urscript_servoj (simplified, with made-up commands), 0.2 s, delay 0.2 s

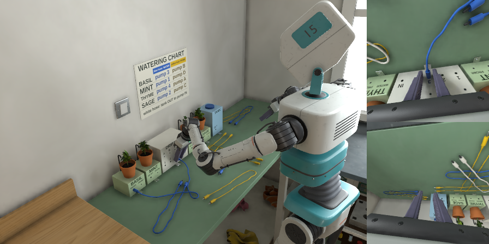R joints 66 63 -72 138 39 -82 74, 476 -230 175, 67 0 -74, 0 100 0, 32. L joints 53 31 -49 76 38 -80 43, 647 278 48, 41 9 -91, -22 98 0, 30. Torso joints 399. Base. Camera -502 1090 955, 72 -54 -44, -62 -78 -6
right: servoj([1.1469, 1.1043, -1.2648, 2.4081, 0.6890, -1.4367, 1.2831])
right: rq_move(191)
left: servoj([0.9254, 0.5470, -0.8579, 1.3188, 0.6641, -1.4049, 0.7502])
left: rq_move(195)
set_torso([0.399])
set_base([0.000, 0.000, 0.0000])

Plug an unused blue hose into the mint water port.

left: servoj([0.9231, 0.5557, -0.8544, 1.3441, 0.6666, -1.4214, 0.7589])
left: rq_move(193)
set_base([0.000, 0.000, -0.0002])
